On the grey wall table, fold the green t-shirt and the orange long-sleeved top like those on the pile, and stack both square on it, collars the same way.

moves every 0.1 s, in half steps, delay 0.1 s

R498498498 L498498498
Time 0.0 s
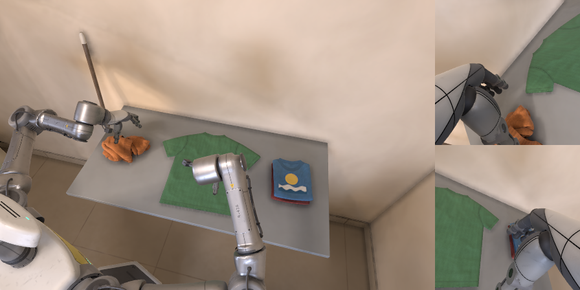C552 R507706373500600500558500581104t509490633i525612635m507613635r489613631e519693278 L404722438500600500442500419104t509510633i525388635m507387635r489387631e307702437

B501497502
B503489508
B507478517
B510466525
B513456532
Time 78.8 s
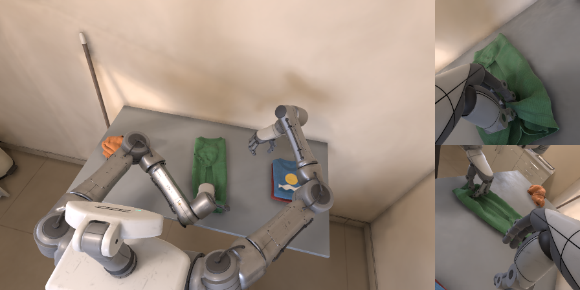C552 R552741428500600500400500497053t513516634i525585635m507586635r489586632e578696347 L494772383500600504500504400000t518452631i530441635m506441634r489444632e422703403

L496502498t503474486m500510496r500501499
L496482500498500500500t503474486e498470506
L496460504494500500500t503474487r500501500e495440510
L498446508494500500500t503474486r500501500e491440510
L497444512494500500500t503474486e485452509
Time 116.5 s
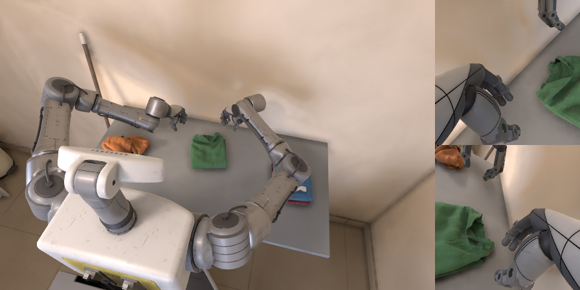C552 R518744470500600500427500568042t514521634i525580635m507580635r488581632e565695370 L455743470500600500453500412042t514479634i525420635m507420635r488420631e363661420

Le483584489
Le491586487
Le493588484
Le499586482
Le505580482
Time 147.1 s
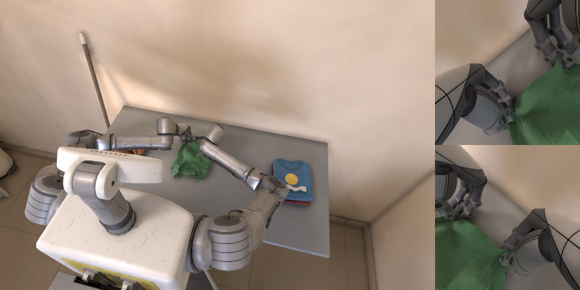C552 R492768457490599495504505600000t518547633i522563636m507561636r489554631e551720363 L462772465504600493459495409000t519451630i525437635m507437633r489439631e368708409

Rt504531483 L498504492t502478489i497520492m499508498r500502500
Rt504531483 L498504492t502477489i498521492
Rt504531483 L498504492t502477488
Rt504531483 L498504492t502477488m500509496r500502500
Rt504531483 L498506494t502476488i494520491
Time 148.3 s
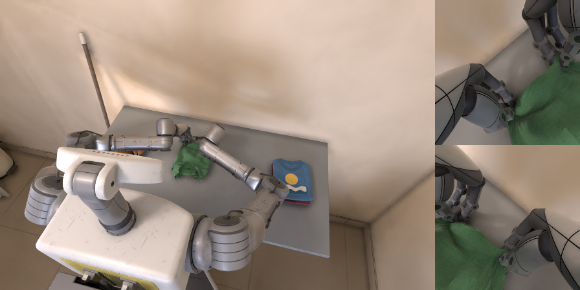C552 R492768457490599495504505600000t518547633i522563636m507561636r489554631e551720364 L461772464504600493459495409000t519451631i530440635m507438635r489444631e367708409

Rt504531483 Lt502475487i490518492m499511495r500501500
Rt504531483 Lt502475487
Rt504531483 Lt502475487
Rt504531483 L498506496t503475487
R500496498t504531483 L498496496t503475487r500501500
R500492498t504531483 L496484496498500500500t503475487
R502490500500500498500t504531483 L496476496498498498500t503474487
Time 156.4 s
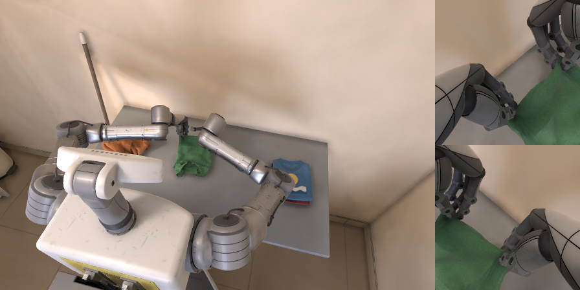C552 R491750454490599495504506600000t518547633i522563636m507561636r489554631e555713367 L460751461505600492459495409000t519450632i526438637m505441635r489447632e362697412

R495462482t504531483 L497460482t503473485
R495462480t504531483 L497458482t503473485
R495462482t504531483 L497460482t503473485
R495464482500500498500t504531483 L497462482t503473485
R495462482t504531483 L497460482498502500500t503473485
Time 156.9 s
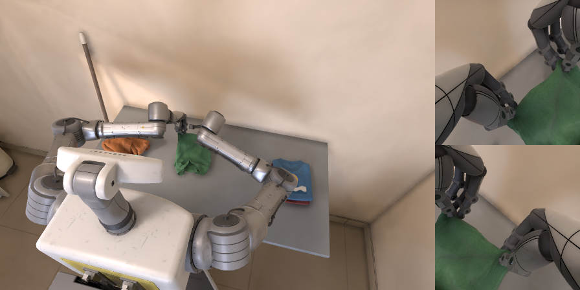C552 R490741451490599495504505600000t518547633i522563636m507561636r489554631e557710367 L459742458505600492459495409000t519450632i526438637m505441635r489447632e360694413

R495462482t504531483 L497458482t503473485
R495462482t504531483 L497460482500500500500t503473485e492476506
R495462482t504531483e505480510 L497462482t503473485
R495464482t504531483 L497462482t503473485
R497468480502500500500t504531483 L495466482502500498500t503473485
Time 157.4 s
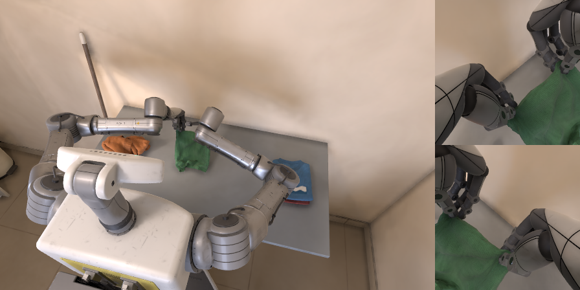C552 R489732446491600496504505600000t518547633i522563636m507561636r489554631e558707368 L459732453506599492459495409000t519450632i526438637m505441635r489447632e358688414

R495468480504500500500t504531483 L495470480t503473485
R495468480t504531483 L495468480502500498500t503473485
R495468480502500500500t504531483 L495468480504500500500t503473485
R495470480504500500500t504531484 L495470480504500500500t503473485
R497470480504500498500t504531484 L497468480t503473485
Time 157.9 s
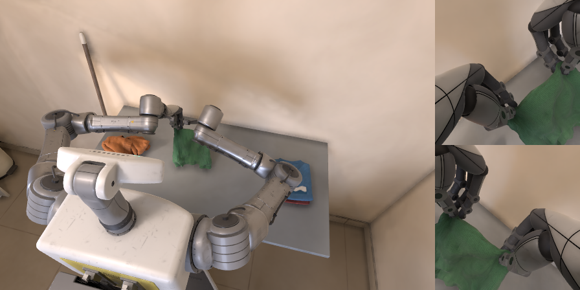C552 R488723441491600498504502600000t518547633i522563636m507561636r489554631e560704369 L457723449507600495459498409000t519450632i526438637m505441635r489447632e355684414

R497468480504500498500t504531483 L497468480502500498500t503473485
R497466484t504531483 L497466484504500498500t503473485
R497464488504500500500t504531483 L497464488504500498500t503473485
R499462490504500500500t504531483 L499462490504500498500t503473485
R499462488504500500500t504531484 L499464490504500498500t503473485
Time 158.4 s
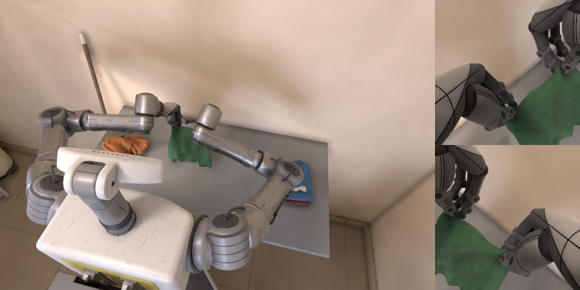C552 R487715438491600502504498600000t518547633i522563636m507561636r489554631e561701370 L457715445509600498459501409000t519450632i526438637m505441635r489447632e354681414

R499462488504500500500t504531484 L499462488504502498500t503473485e494480502
R499464490504500498500t504531483 L497462488504502498500t503473485e494478502
R498476492t504531483 L498474492t503473485e496486502
R498490494502500500500t504531483 Lt503473485e502496502
Rt504531484 Lt503473485
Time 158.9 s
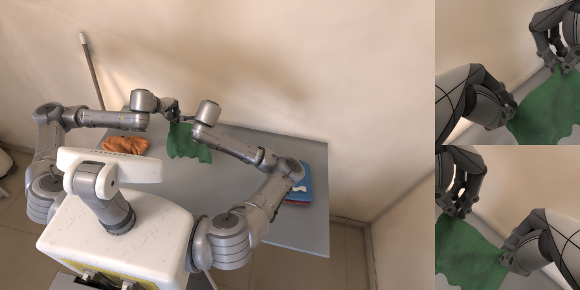C552 R486707436492600505504495600000t518547633i522563636m507561636r489554631e561698372 L456707443510599501458505409000t519450632i526438637m505441635r489447632e353677415

Rt504531484 Lt503473485
Rt504531483 L500498496t503473485
Rt504531483 Lt503473485
Rt504531483 Lt503473485
Rt504531483 Lt503473485 B500500495
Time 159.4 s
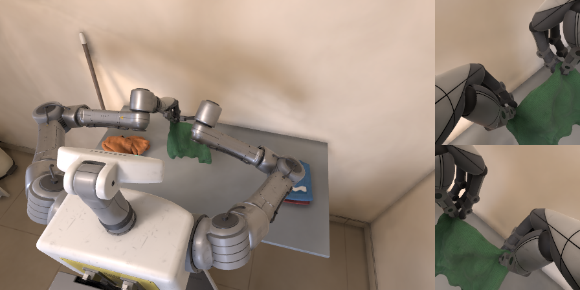C552 R486707436492599506504495600000t518547633i522563636m507561636r489554631e561698372 L456707443510599500458505409000t519450632i526438637m505441635r489447632e353677415

Rt504531484 Lt503473485 B500500482
R502498498t504531484 Lt503473485 B500500465
Rt504531483 Lt503473485 B500500450
Rt504531483 Lt503473485 B500500439
Rt504531483 Lt503473485 B500500433
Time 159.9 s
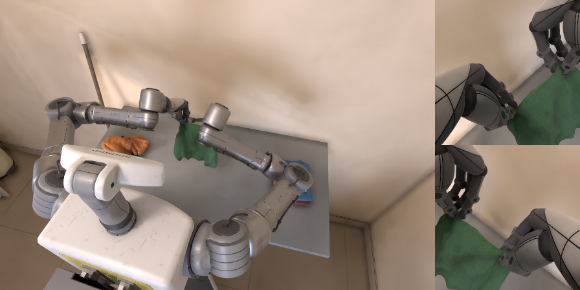C552 R499707432492600506513495599000t518547633i522563636m507561636r489554631e568698361 L469707442510599499450505413000t519450632i526438637m505441635r489447632e364677423

Rt504531483 Lt503473485 B500500432
Rt504531483 Lt503473485 B500500437
Rt504531483 Lt503473485 B500500445
Rt504531483 Lt503473485 B500500459
Rt504531483 Lt503473485 B500500476
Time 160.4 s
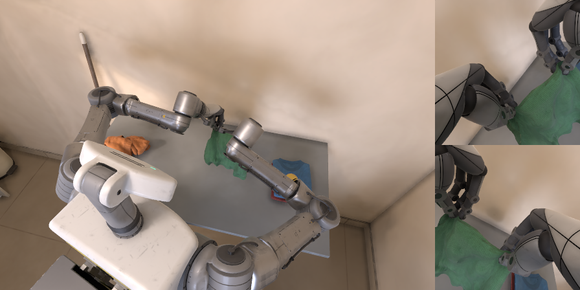C552 R530707415494599508535495594000t518547633i522563636m507561636r489554631e580698330 L503707432509600497432504427000t519450632i526438637m505441635r489447632e396677437

Rt504531483 Lt503473485
Rt504531483 Lt503473485
Rt504531483 Lt503473485
Rt504531483 Lt503473485
Rt504531483 Lt503473485
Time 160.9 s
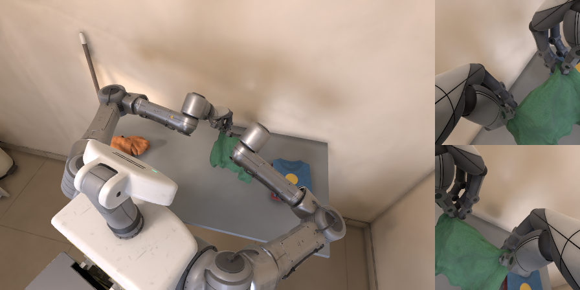C552 R534707412494599508539495592000t518547633i522563636m507561636r489554631e581698325 L509707429509600497429505430000t519450632i526438637m505441635r489447632e402677439

Rt504531483 Lt503473485
Rt504531483 Lt503473485
Rt504531483 Lt503473485
Rt504531483 Lt503473485
Rt504531483 Lt503473485
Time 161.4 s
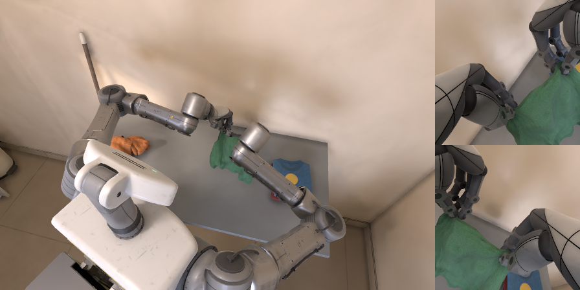C552 R535707412494599508539495592000t518547633i522563636m507561636r489554631e581698325 L509707429509600497429505430000t519450632i526438637m505441635r489447632e402677439

Rt504531483 Lt503473485
Rt504531483 Lt503473485
Rt504531483 Lt503473485
Rt504531483 Lt503473485
Rt504531483 Lt503473485
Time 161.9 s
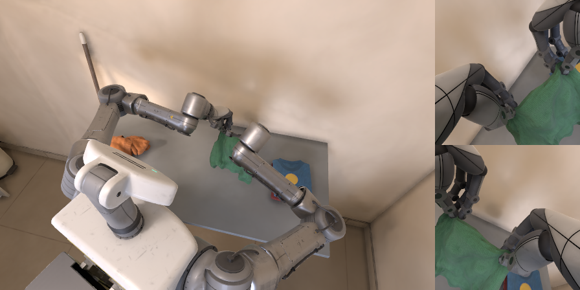C552 R535707412494599508539495592000t518547633i522563636m507561636r489554631e581698325 L509707429509600497429505430000t519450632i526438637m505441635r489447632e402677439

Rt504531483 Lt503473485
Rt504531483 Lt503473485
Rt504531483 Lt503473485
Rt504531483 Lt503473485
R508496502502498500500t504531483 L506496500502498500500t503473485
R521494509504496498500t504531483 L520494505502496498500t503473485
R535492516504494498500t504531483 L529492510504494496500t503473485
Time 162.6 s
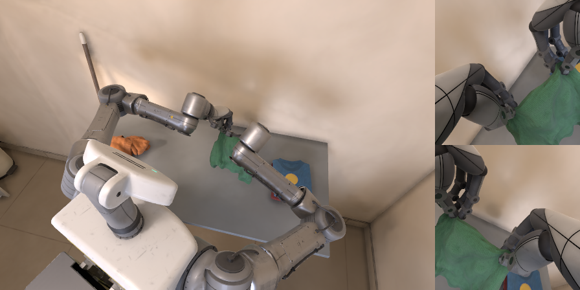C552 R535707412494599509538494592000t518547633i522563636m507561636r489554631e581698324 L509707429510600497429505430000t519450632i526438637m505441635r489447632e403677439

R539490518506492498500t504531483 L533492510504492496500t503473485
R539490518506492498500t504531483 L533490512504492496500t503473485
R535490518506494498500t504531483 L533490510504492496500t503473485
R535490518506494498500t504531484 L531490510506492496500t503473485
R537490518506492498500t504531484 L531490512506492496500t503473485
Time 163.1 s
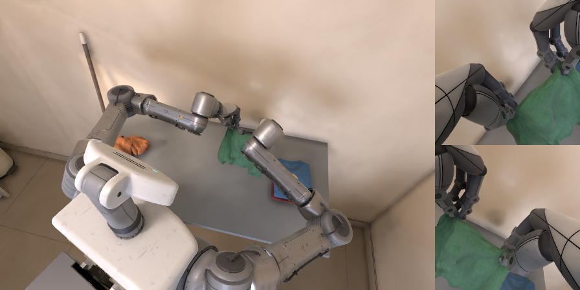C552 R545705418495599512532490594000t518547633i522563636m507561636r489554631e584696321 L518705433512599501434509425000t519450632i526438637m505441635r489447632e411677439

R537490518506492498500t504531483 L531490512506492496500t503473485
R537490518506494498500t504531483 L531492512504492496500t503473485
R535490518506494498500t504531483 L531492510504492494500t503473485
R535490520506492498500t504531484 L529490510506492494500t503473485
R535490520506492498500t504531484 L529490510506492496500t503473485
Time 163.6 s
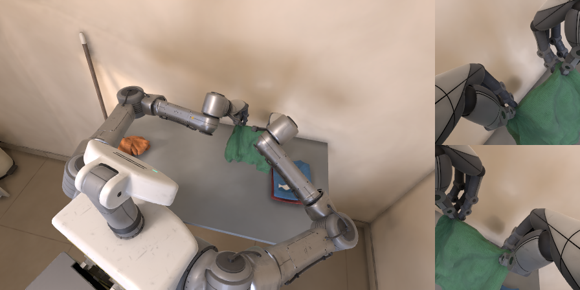C552 R555703423495599516526485596000t518547633i522563637m507561636r489554631e587694318 L527703437515599506440514421000t519450632i526438637m505441635r489447632e420678439

R535490518506494498500t504531484 L531490512504492496500t503473485
R535490518506494498500t504531484 L531490512504492496500t503473485e534496494
R537490518506492498500t504531483 L531490512506492496500t503473485e532496494
R537492518506492498500t504531483 L531494510506492496500t503473485e537496492
R539496518506494498500t504531483 L533496510504492496500t503473485
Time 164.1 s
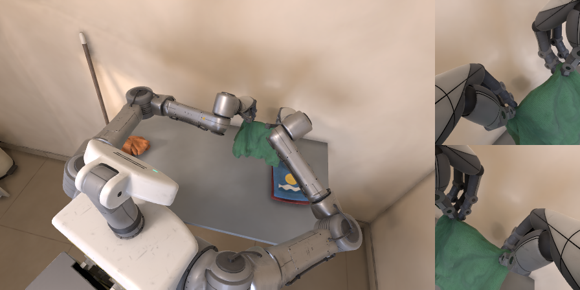C552 R564701429495598521518481596000t518547633i522563637m507561636r489554631e588692317 L536701441517598512447520418000t519450632i526438637m505441635r489447632e429677437

R539498518506492500500t504531484 L538496508504492496500t503473485
R539498516506492500500t504531484 L538498508504492496500t503473485
R539498516506492500500t504530484 L538498508506492496500t503473485
R539498518506492498500t504530484 L536498508506492498500t503473485
R539496518506492498500t504530483 L535498510504492498500t503473485
